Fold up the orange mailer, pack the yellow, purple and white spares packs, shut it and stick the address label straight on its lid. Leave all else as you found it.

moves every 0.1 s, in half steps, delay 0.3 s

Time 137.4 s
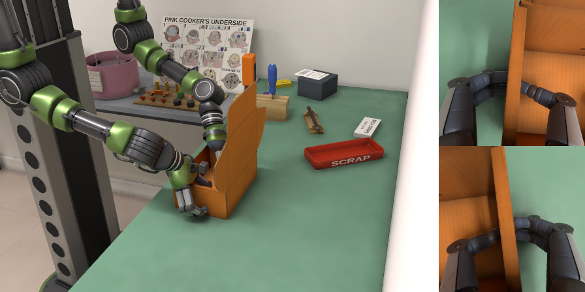C529 R480670479542588478456498410004t500488628i512509630m488510631e375590507 L502670527546587483460503408004t500510627i512489629m488489629e424590606

R498512501t500502499i500498499m500498499 L498520501t500499500i500502500m500501500
R498510501t500499500i500501500m500501500 L498514501t500501500i500499500m500499500
R498506501t500498500i500502500m500502500 L498508501t500502500i500498500m500498500
R498502501t500497500i500503500m500503500 L500502500t500503500i500497500m500497500
R498494501499500496500t500496500i500504500m500504500 L498494501499500496500t500504500i500496500m500496500
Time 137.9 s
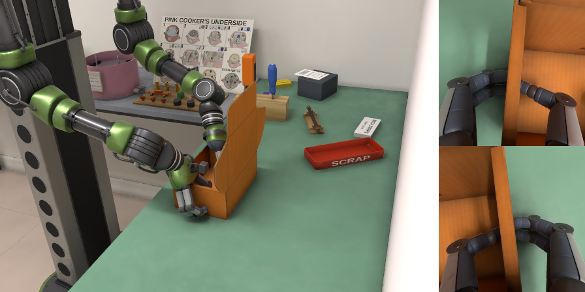C529 R480670479542588478456498410005t500488628i512510631m488510631e375591507 L502670527545587483460503408005t500511627i512488630m488488630e424591607

R496470501501498502500t500488501i500513500m500513500 L496472501501500502500t500512501i500489500m500489500
R494438502506496511500t500490501 L492446503502500512500t500511501
R494404502511496519500 L491416503506500521500t500509501
R487382500514496527500t500497500 L486398507508502527500t500504501i500497501
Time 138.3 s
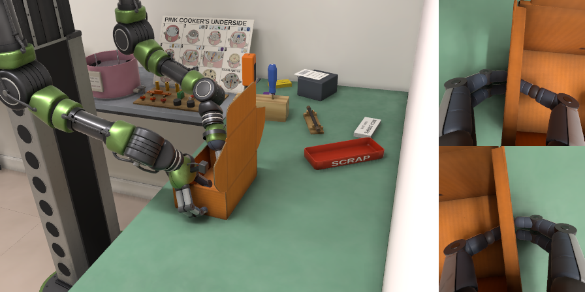C529 R480670479542588478456498410014t500484628i512514631m488515631e373591507 L502669527545587483460503408013t500515628i512484630m488484630e423591607

R470372483511498519500 L472388517507502525500
R452376460508500510500 L456388526507502519500
R431416427506504511500 L441388543505502513500
R424460402507506514500 L431388555
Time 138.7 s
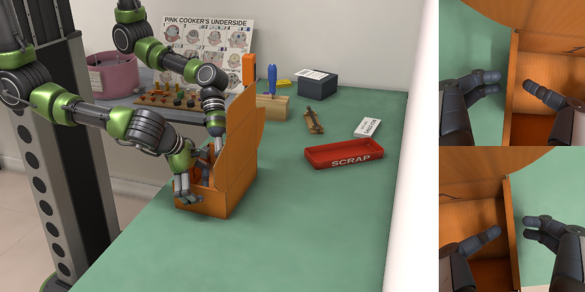C529 R478654480533593485458500409033t500474629i512524631m488525631e374591507 L500656528535593485459501409032t500526629i512476630m488476630e423591608

R430494400507504521500 L428388560503498509500
R445510413507504521500 L432392559506496511500
R467512444 L446408545507494512500
L460428529507492514500
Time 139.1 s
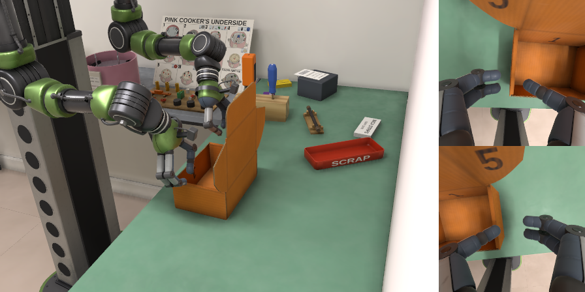C529 R468641468526596488457501410034t500474629i512525631m488525631e375591506 L490636535527595487458500409033t500526629i512475631m488476630e415589614

L476456515
hold
L492492503
L496498501
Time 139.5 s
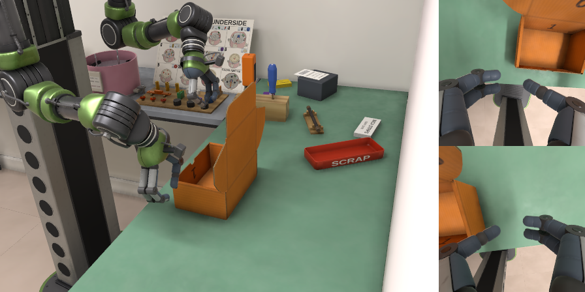C529 R462643459519598491456500410034t500474629i512525631m488525631e378590503 L481621542521597491461500408033t500526629i512475631m488476630e412588616

hold
hold
hold
R498498501
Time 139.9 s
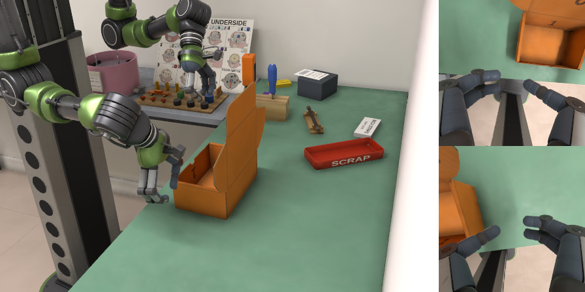C529 R462643459518598491455500410034t500474629i512525631m488525631e378590503 L480620542519598492462500407033t500526629i512475631m488476630e412589616

R496498501
hold
R497498503
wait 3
Lt500501500i500499500m500499501
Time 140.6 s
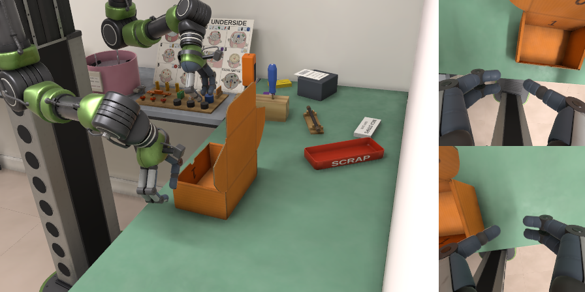C529 R462642459518598491455500410034t500474629i512525631m488525631e377590503 L480620542519598492462500407033t500526629i512475631m488476630e412589616

Lt500511507i500490506m500490507
Lt500535512i500465512m500464513
Lt500559505i500439505m500439505
Lt500563490i500437491m500437491
Li500459487m500460487
Lt500520488i500480488m500480488
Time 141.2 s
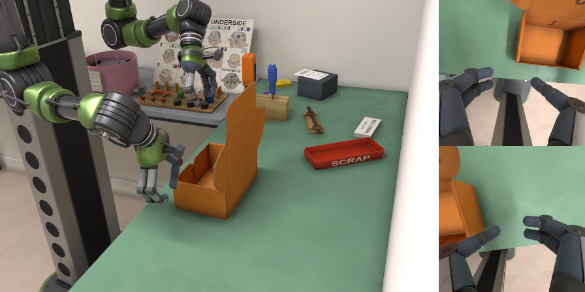C529 R462642459518598491455500410034t500474629i512525631m488525631e377590504 L480620542519598492462500407101t500560642i512441643m488441644e412589616

Lt500507495
Lm500496497
hold
Li500496497 B501502495
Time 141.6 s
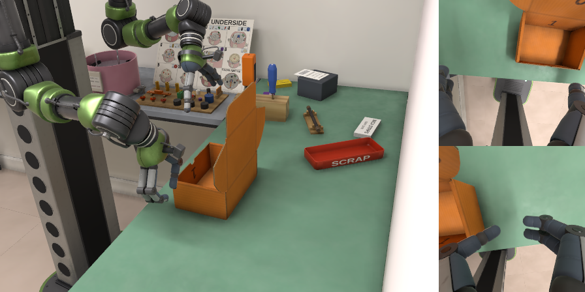C529 R462642459518598491455500410034t500474629i512525631m488525631e377590504 L480620542519598492462500407126t500600629i512402631m488401631e412589616

B503505482
B505510465
B508515451
L501500504 B510518441
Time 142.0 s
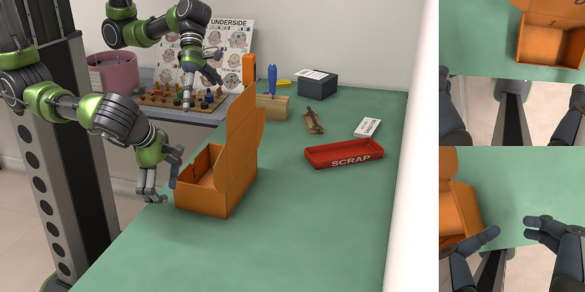C529 R460642457518598490453500412034t500474629i512525631m488525631e377590504 L480620540519598492460500408126t500603626i512400630m488399629e414589616

B511519435
B511519435
B510517442
B508514452
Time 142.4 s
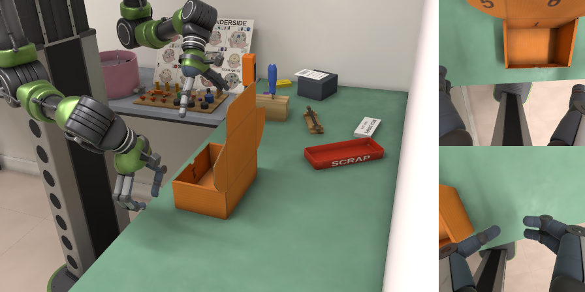C529 R448642450516598487439500421034t500474629i512525631m488525631e374590510 L482620528518598488445500417126t500603626i512399630m488399629e430589614

B505510466
B502505483
hold
hold
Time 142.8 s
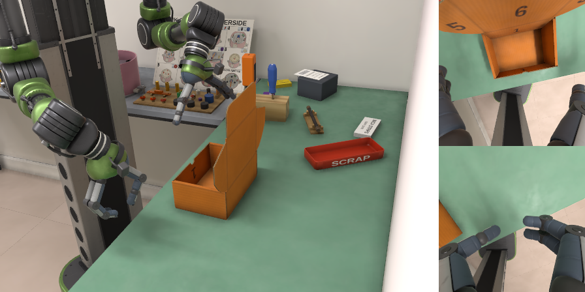C529 R437642445514598485428500431034t500474629i512525631m488525631e372590516 L482620517515598486433500426126t500603626i512399630m488399629e443589610

hold
hold
R500500500
hold
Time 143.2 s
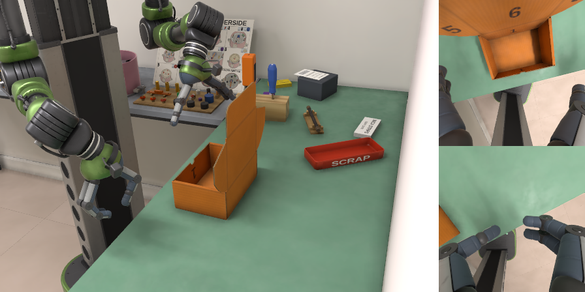C529 R435642445514598485427500431034t500474629i512525631m488525631e372590516 L481620517516598486433500426126t500603626i512399630m488399629e443588610

hold
hold
hold
R498502501 L498502501
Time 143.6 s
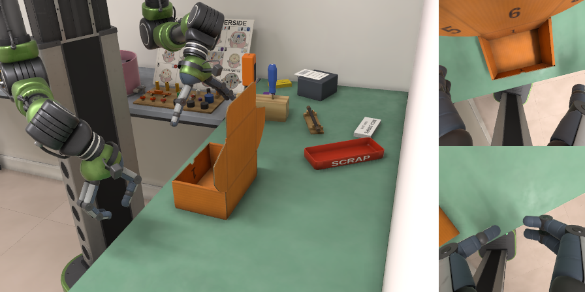C529 R436642445514598485427500431034t500474629i512525631m488525631e372590516 L482620517515598486433500426126t500603626i512399630m488399629e443589610

R500512500e500514500 L498512501e500514500
R501528502e500530500 L501530502e500530500
R501544502e500544500 L501544502e500546500
R499548503e500552500 L499548503e500552500
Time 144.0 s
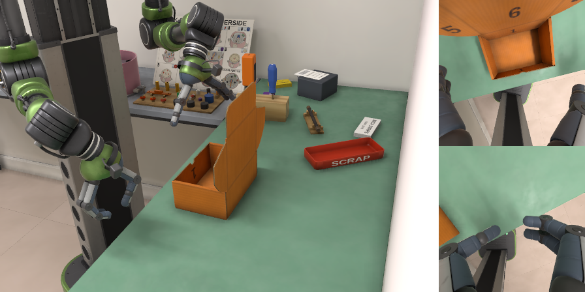C529 R435643445514598485427500431034t500474629i512525631m488525631e372591516 L482621517516598486433500426126t500603626i512399630m488399629e443589610

R498542501e500546500 L499542503e502546499
R498526501e500530500 L499526503e502530499
hold
hold
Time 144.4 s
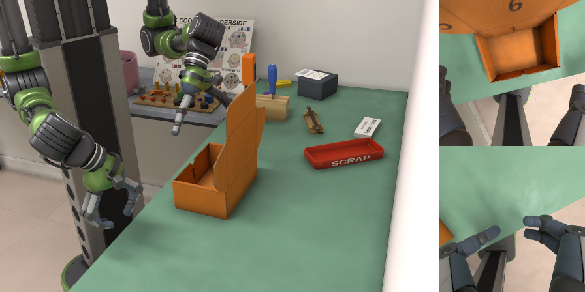C529 R435651445514598485427500431034t500474629i512525631m488525631e372599516 L482628517516598486433500426126t500603626i512399630m488399629e443597610

R499500503 L498500501
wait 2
R489498493t500493501i500508500m500507500 L523490504503508486500t500491506i500509505m500509505
R477498483t500484512i500516511m500516511 L549482512509520471500t500487509i500513508m500513508
R468498476t500477516i500519515m500519515 L584474525516536452500t500487509i500513508m500513508
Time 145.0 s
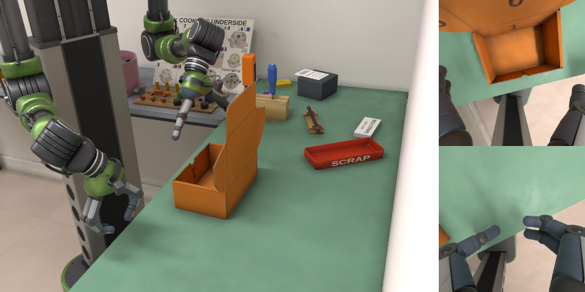C529 R435652445514598485427500431034t500474629i512525631m488525631e372600516 L482630517516598486433500426126t500603626i512399630m488399629e443598610

R465500472t500476512i500521512m500521512 L605474538524550438500t500488508i500511508m500512508
R465500472t500476505i500524505m500524505 L620478556531560432500t500498501i500503502m500501500
R465498472t500477502i500524502m500524502 L626486571534568435500t500496502i500505502m500502501
R465498474t500485501i500517501m500516501 L631494585538574441500t500497502i500503502m500503502
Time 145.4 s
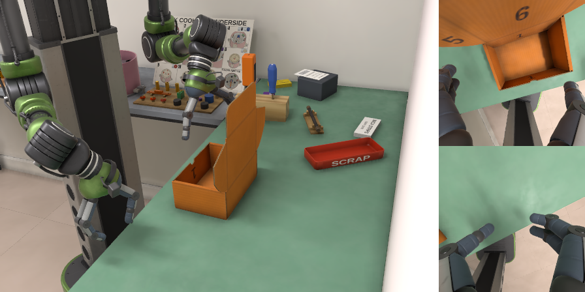C529 R432652442514598485427500431072t500454643i512543643m488543644e372600515 L492627519532594488425517436126t500590636i512412638m488412637e445599606

R468498476t500489500i500512500m500512500 L631502591540578447500t500498502m500503502
R477500483 L634510594543580455500t500499501m500503502
L637518595544582463500t500502499i500499500m500499500
L640522594547584472500t500497501i500503501m500502501
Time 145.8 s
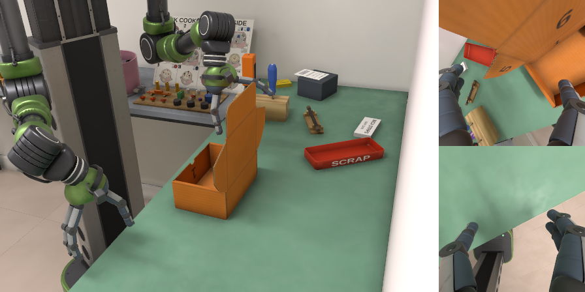C529 R426652437514598485427500431124t500429646i512570647m488570647e372600513 L514624530559579486420555475126t500585639i512417641m488416640e442599605

L641526591548584479500t500498501i500501500m500501501
L645528588550584484500t500499500i500503501m500501500
L646530586549582489500t500497502i500504502m500502501
R499498503 L647532583551582494500t500494503i500506503m500505502
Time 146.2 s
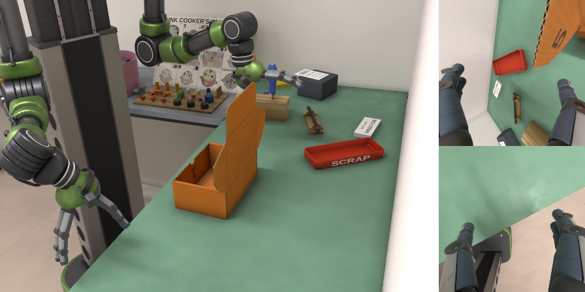C529 R424652435514598485427500431126t500424646i512574647m488575647e372600512 L538627545565571473435571527126t500584639i512418642m488417641e444600598

L648534580552582496500
L649538578553582500500t500496502m500504502
L649542576554582502500t500500501i500499500m500501502
L646548575555582506500t500505498i500494497m500496499
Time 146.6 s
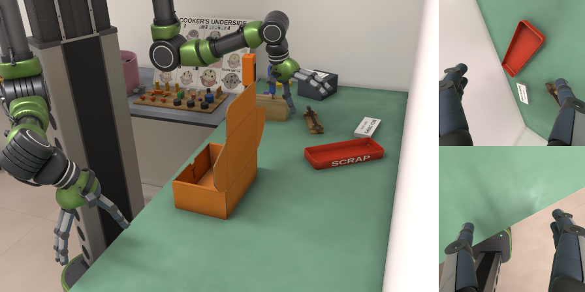C529 R424652435514598485427500431126t500424646i512574647m488574647e372600512 L562632558554576464464560571126t500580642i512423644m488420642e461600590

L642552574556582507500t500505498i500494497
L637558574558580507500
L628560573556576507500
L606554564549566506500
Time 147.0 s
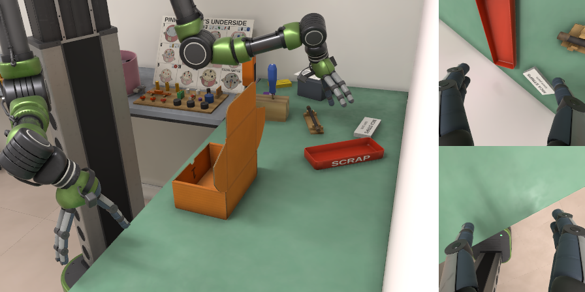C529 R424652435514598485427500431126t500424646i512574647m488574647e372600512 L587640571535588467504534594126t500581642i512421643m488420643e485595587

L580542550538550505500
L547526530524532502500
hold
hold
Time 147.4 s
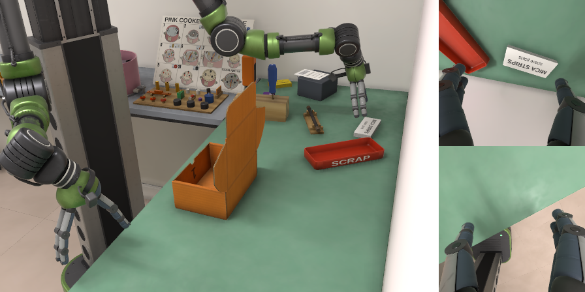C529 R424652435514598485427500431126t500424646i512574647m488574647e372600512 L607651582519597483543507590126t500583641i512419642m488418642e505585586

hold
hold
L498498501
hold
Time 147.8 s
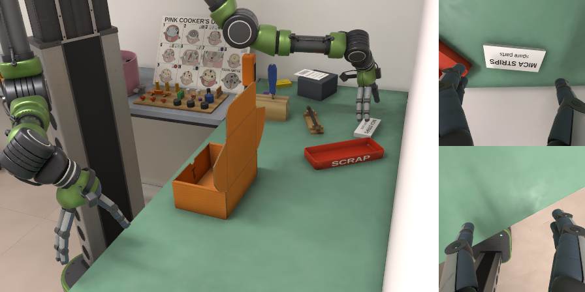C529 R424652435514598485427500431126t500424646i512574647m488574647e372600512 L611653585517598489552501586126t500583641i512419642m488418642e508583586

hold
R497498499
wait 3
L496516501502500499500
L497538503
L495554504
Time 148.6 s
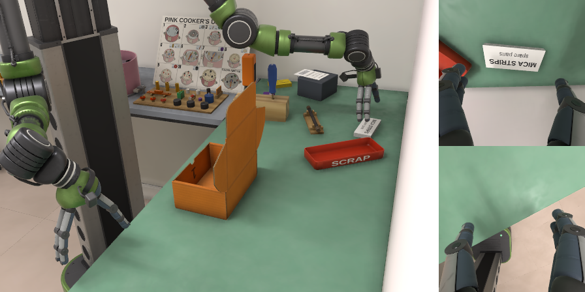C529 R424652435514598485427500431126t500424646i512574647m488574647e372600512 L612653585518598489552500586126t500583641i512419642m488418642e508583586

L497556503
L496554501
L496548501
L496532501
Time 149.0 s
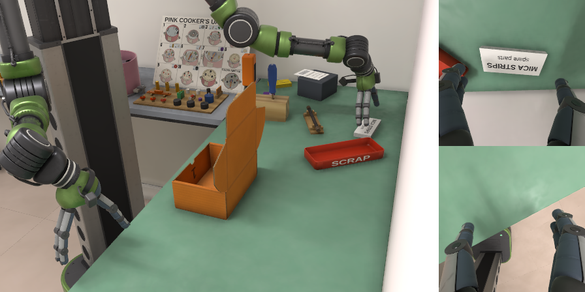C529 R424652435514598485427500431126t500424646i512574647m488574647e372600512 L611660586518598490552500586126t500583641i512419642m488418642e510581586

hold
hold
L497498499
hold
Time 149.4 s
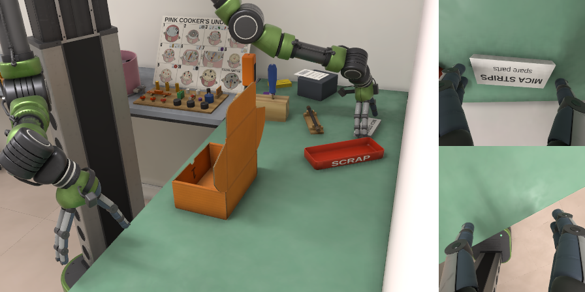C529 R424652435514598485427500431126t500424646i512574647m488574647e372600512 L611667586518598490552500586126t500583641i512419642m488418642e513579586

hold
Lt500492504i500507504m500509504
Lt500488505i500510505m500512505
Lt500489504i500510504m500511504
Lt500492502i500510502m500508502
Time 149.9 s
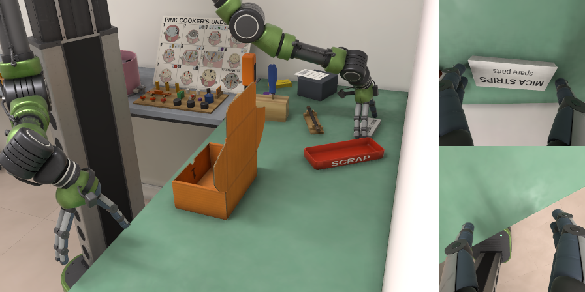C529 R424652435514598485427500431126t500424646i512574647m488574647e372600512 L611668586518598490552500586126t500581642i512420643m488420643e513579585

Lt500499500m500501500
Lt500496502i500502501m500503501
Lt500491503i500503502m500505502
Lt500487504i500506503m500507503
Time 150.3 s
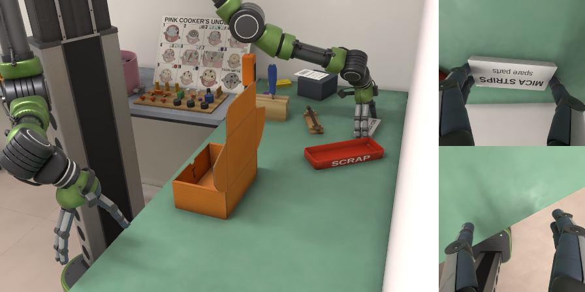C529 R424652435514598485427500431126t500424646i512574647m488574647e372600512 L611668586518598490552500586126t500573645i512429646m488429646e513579585

Li500508503m500508503
Lt500490503m500509503
Lm500509502
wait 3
L498488501
L498470501
L498448501
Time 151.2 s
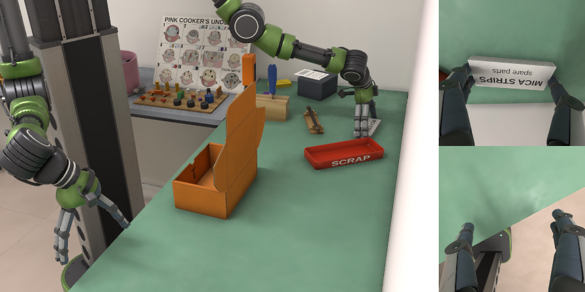C529 R424652435514598485427500431126t500424646i512574647m488574647e372600512 L611668586518598490552500586125t500571646i512429647m488429647e513579585

L498430501
L496424501
L496422501
L496438499
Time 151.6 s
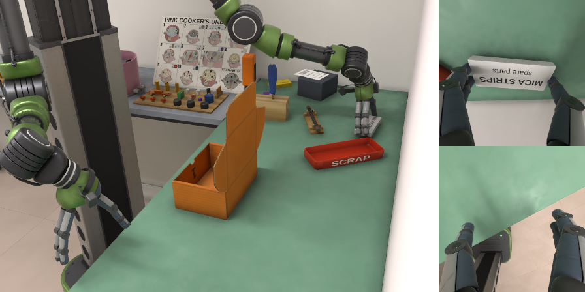C529 R424652435514598485427500431126t500424646i512574647m488574647e372600512 L611663586518598490552500586124t500571646i512429647m488429647e510582586

hold
hold
hold
L498496501
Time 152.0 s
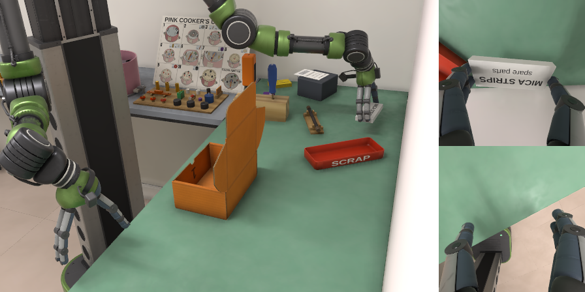C529 R424652435514598485427500431126t500424646i512574647m488574647e372600512 L611651586518598490552499586124t500571646i512429647m488429647e507584586

hold
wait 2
R496494501 L498492501
R496482501e501482497 L498480501e502482499
R498464501e501464497 L498462501e500464500
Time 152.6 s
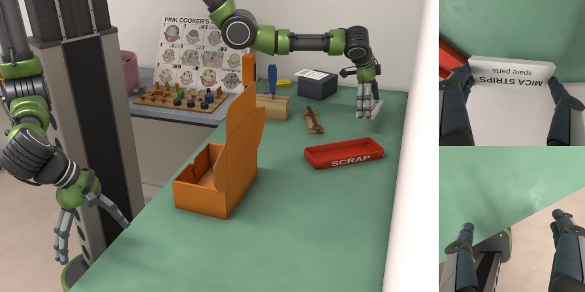C529 R424652435514598485427500431126t500424646i512574647m488574647e372600512 L611650586518598490552500586124t500571646i512429647m488429647e507584586

R498450501e501450497 L496448501e500450500
R498450501e501446497 L496446501e502446499
R496460501e501456497 L496458499e502456499
hold
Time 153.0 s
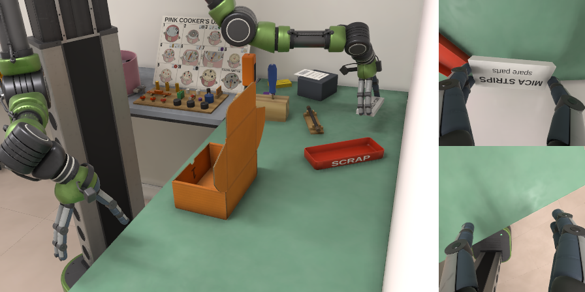C529 R424647435514598485427500431126t500424646i512574647m488574647e372595512 L611645586518598490552500586124t500571646i512429647m488429647e507579586

L497490499
hold
hold
hold
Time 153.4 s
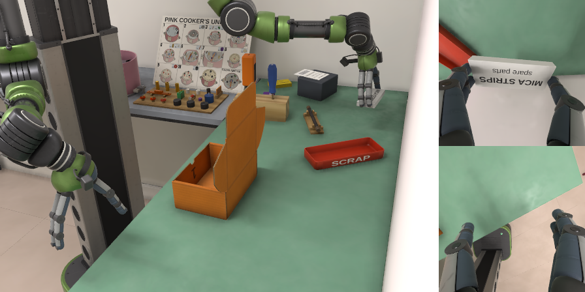C529 R424642435514598485427500431126t500424646i512574647m488574647e372590512 L611640586518598490552500586124t500571646i512429647m488429647e507574586

hold
B499500502
B495497512
B489494528
B482490544
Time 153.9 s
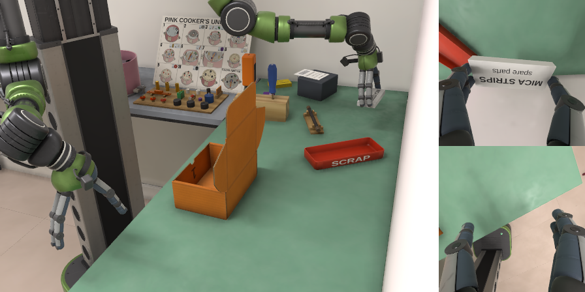C529 R424642435514598485427500431126t500424646i512574647m488574647e372590512 L611640586518598490552500586124t500571646i512429647m488429647e507574586

R492496503 B477488556
B474486563
B474485565
B476486561
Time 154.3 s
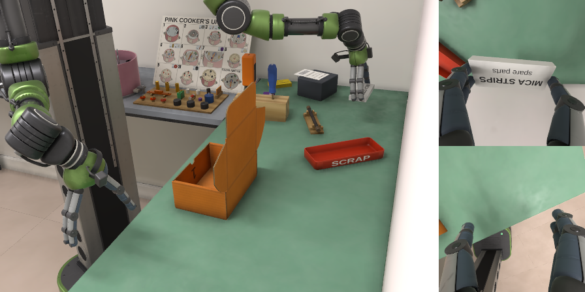C529 R432642441515598486435500424126t500424646i512574647m488574647e372590513 L603641609518598492543500590124t500571646i512429647m488429647e496574603

B480488552
B485492538
B491496522
hold
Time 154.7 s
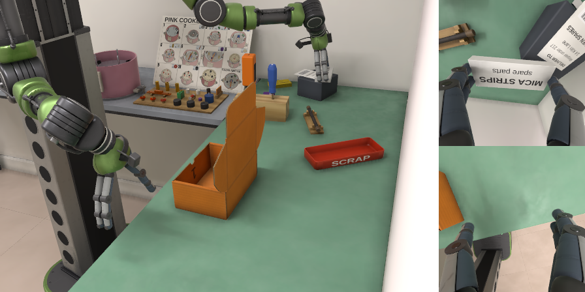C529 R442642453518598489448500414126t500424646i512574647m488574647e372590512 L582640648520598495527500596124t500571646i512429647m488429647e482574620

hold
hold
hold
hold
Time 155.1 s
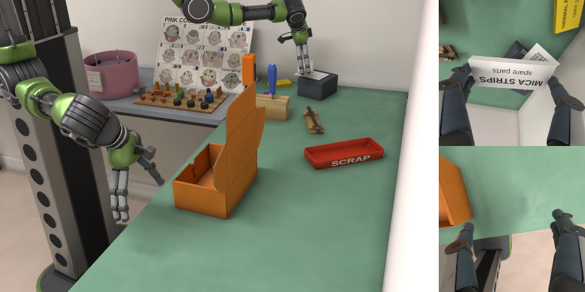C529 R447642458518598490455500411126t500424646i512574647m488574647e372590512 L572640663520598496519500598124t500571646i512429647m488429647e474574628

Li500507502m500510503
hold
hold
hold
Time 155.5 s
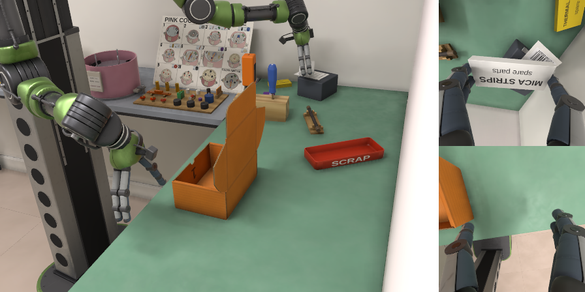C529 R447642458518598490455500411126t500424646i512574647m488574647e372590513 L572640663520598496519500598124t500571646i512429647m488429647e474574628

L496490476499504496500
L492480448498508494500
L486464409496514489500
L483448383495518485500
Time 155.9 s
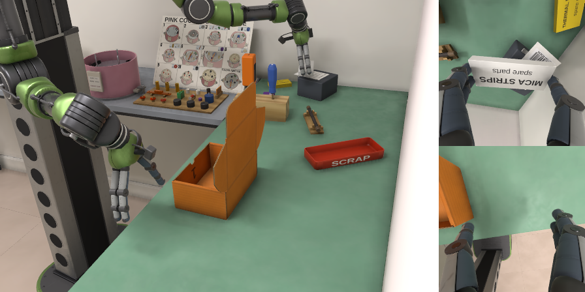C529 R447642458518598490455500411126t500424646i512574647m488574647e372590513 L572640663520598496519500598124t500571646i512429647m488430647e473574628

L477434366491522482500
L473426361491526480500
L467422361489526483500
L457424363490524484500
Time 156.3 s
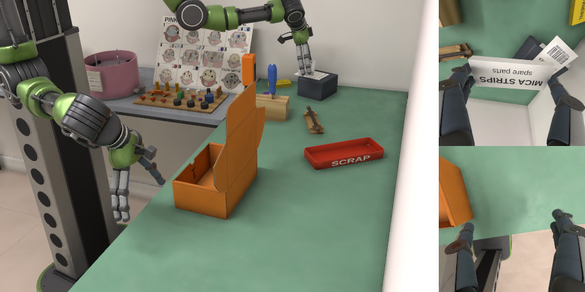C529 R447642458518598490455500411126t500424646i512574647m488574647e372590513 L571634648526596492527500596124t500571646i512429647m488430647e464580621

L444434363491522488500
L433446362492518490500
L424462361494514494500
L418474362496512495500
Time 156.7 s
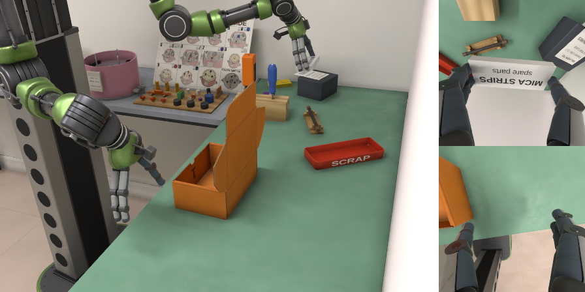C529 R447642458518598490455500411126t500424646i512574647m488574647e372590513 L565622624534592483541502591124t500571646i512429647m488430647e452586616

L412488362497510497500
L411496364497508499500
L409506365498506501500
L409512365499504503500
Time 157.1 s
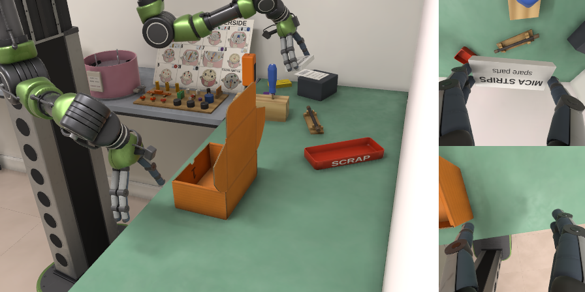C529 R447642458518598490455500411126t500424646i512574647m488574647e372590513 L553615600536590478548502587124t500571646i512429647m488430647e440589612

L407518368501504504500
L407520368
L407526368501502504500
L407530368502500506500
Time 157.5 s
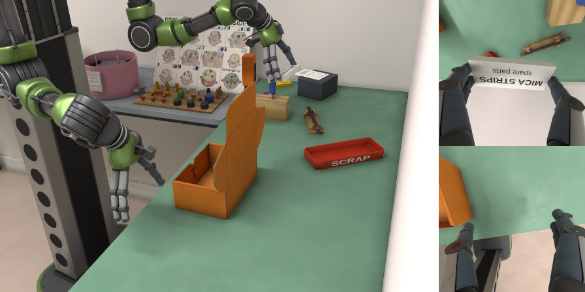C529 R447642458518598490455500411126t500424646i512574647m488574647e372590513 L537616577536590476551502586124t500571646i512429647m488430647e432590610

L408532369504500505500
L409536371505500507500
L407540372505500507500
L407542372505498509500
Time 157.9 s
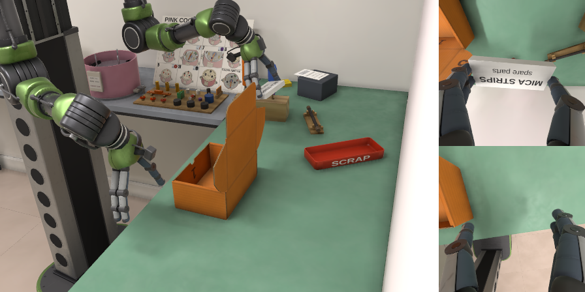C529 R447642458518598490455500411126t500424646i512574647m488574647e372590513 L522621555534591478552502586124t500571646i512429647m488430647e431590607

L408544374505498509500
L408546374506496511500
L407550378507494512500
L411554388508492516500
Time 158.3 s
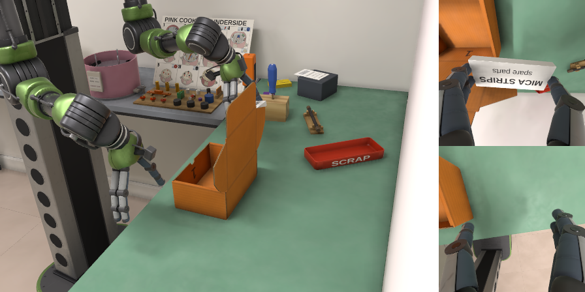C529 R447642458518598490455500411126t500424646i512574647m488574647e372590513 L506628533531593481551501586124t500571646i512429647m488430647e433588598

L425552410509492518500
L443544436508490516500
L464528466
L483512487503496508500
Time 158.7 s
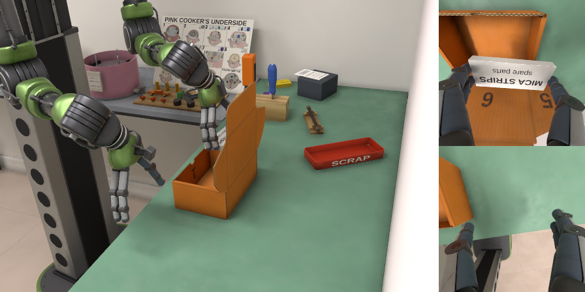C529 R447642458518598491455500411126t500424646i512574647m488574647e372590513 L491637513525596487547500588124t500571646i512429647m488430647e435583582

hold
hold
hold
hold
